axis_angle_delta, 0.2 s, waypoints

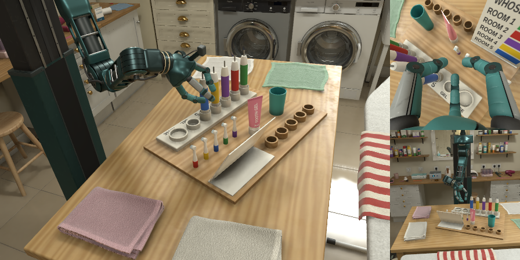R 560 -80 173, 58 27 -77, -20 -86 -46, 32, tips 0 -25 153, 21 12 152, -21 12 152. Base. Camera 840 -862 635, -32 75 -58, 94 34 -8

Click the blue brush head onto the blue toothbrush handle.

position: 0.8 -1.5 -1.6; rotation: 0.64 0.68 -0.35 9.9; gripper: 3.3; thumb: 0.0 0.0 0.0; index: 0.0 0.0 0.0; middle: 0.0 0.0 0.0
base: 0.0 0.0 0.0
